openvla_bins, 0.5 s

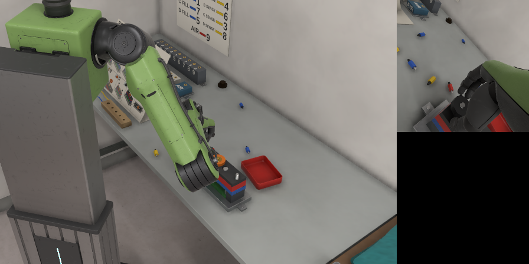R 8 37 1559, 2 79 61, 53 -52 67, 44, tips 15 17 124, 24 76 125, 7 76 125, -10 40 66. Base. Camera 1085, 2 -80 -60

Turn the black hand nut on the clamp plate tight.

129 128 128 125 108 86 115 128 129 128 128 128 128 128 128 128 128 128 128 128 128 128
